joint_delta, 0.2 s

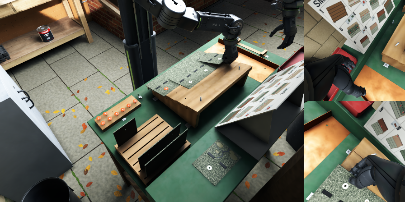R joints 63 -7 -97 54 63 -69 71, 473 113 946, -50 3 -86, 86 -4 -50, 1, tips 13 31 104, 21 45 106, 6 45 106, -9 36 48, -18 35 43. L joints 54 33 -46 57 62 -74 -7, 616 281 1036, -34 0 -94, -88 34 32, 60, tips 12 -3 105, 18 -75 105, 3 -76 105, -10 -76 102, -23 -76 91. Torso joints 925. Base. Camera 892 -677 1625, -53 38 -76, 65 75 -8

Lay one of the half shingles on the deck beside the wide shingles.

R493497502489491508496499t500501500i500499500m499500500r500501499l500501500 L500500500500500500500499t500499500i500500500m500500500r500500500l500499500 B500500500
